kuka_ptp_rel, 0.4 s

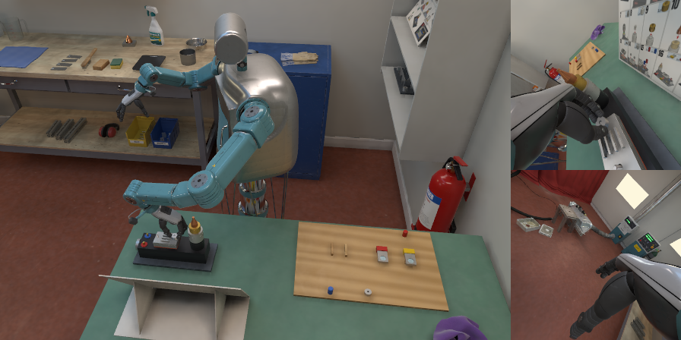R joints 29 47 -16 118 40 -90 30, 472 -315 249, 0 0 -100, 100 0 0, 96, tips 15 -12 123, 21 106 124, 4 106 125. L joints 70 44 -89 82 91 -107 -157, 378 328 119, -1 -1 -100, 96 -27 -1, 15, tips 15 -31 124, 24 -62 126, 6 -61 125. Torso joints 451. Base. Camera 338 1417 1283, -19 -75 -64, -97 25 -1

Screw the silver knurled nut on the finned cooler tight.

R: PTP_REL {A1 0.06, A2 -0.04, A3 -0.05, A4 -0.07, A5 -0.02, A6 0.00, A7 -0.02}
L: PTP_REL {A1 -0.42, A2 0.26, A3 0.89, A4 -0.82, A5 1.19, A6 0.51, A7 2.65}
L: GRIP(15.5)
L: SET_thumb({thumb_x -2.4, thumb_y 16.0, thumb_z 4.2})
L: SET_index({index_x 1.6, index_y -8.5, index_z 2.4})
L: SET_middle({middle_x 0.0, middle_y -6.3, middle_z 2.3})
